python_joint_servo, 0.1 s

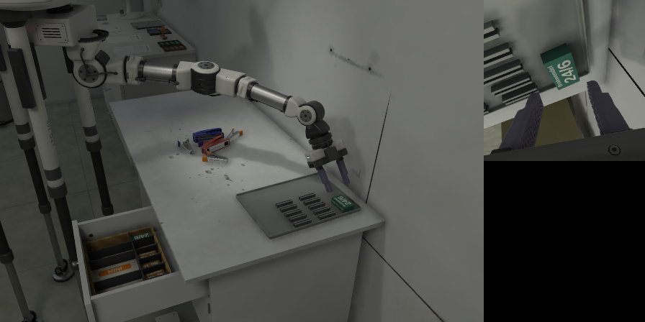R joints -8 86 98 37 78 51 -142, 1018 -203 216, 40 -35 -85, 85 49 20, 50. Torso joints 609. Base. Camera 843 -1331 942, -8 86 -50, 100 9 0
arm.servo_j([-0.146, 1.503, 1.706, 0.649, 1.353, 0.892, -2.476])
arm.gripper.move(0.050)
torso.move(0.609)
base.move(0.000, 0.000, 0.000)

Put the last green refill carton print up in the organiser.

arm.servo_j([-0.135, 1.506, 1.720, 0.633, 1.368, 0.875, -2.535])
